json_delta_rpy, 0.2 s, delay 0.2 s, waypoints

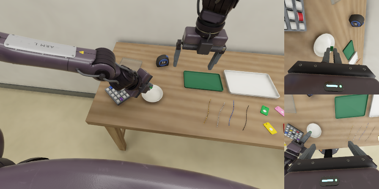R 498 -120 244, 0 0 -100, 0 -100 0, 110. L 502 28 83, 48 -42 -77, 58 -51 64, 11. Camera 127 9 575, 55 7 -83, 13 -99 0

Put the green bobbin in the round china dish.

{"right": {"position": {"x": -0.1, "y": 0.0, "z": -0.2}}, "left": {"position": {"x": 0.2, "y": -9.9, "z": -23.5}, "rotation": {"roll": -1.7, "pitch": -1.9, "yaw": -0.2}, "grip": 0.09}}
